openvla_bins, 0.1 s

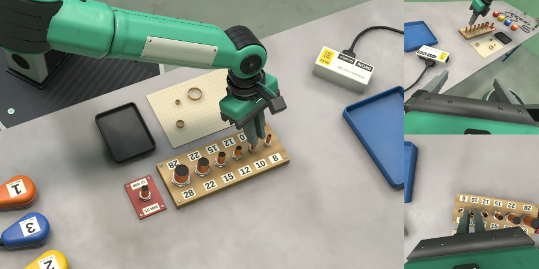R 104 2 1302, 18 69 70, -71 58 -39, 12. L 201 -355 1447, -32 94 14, -94 -33 6, 110. Camera 1190, 7 -51 -86

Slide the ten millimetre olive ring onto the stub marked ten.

128 128 128 128 128 128 5 128 129 130 128 128 128 255
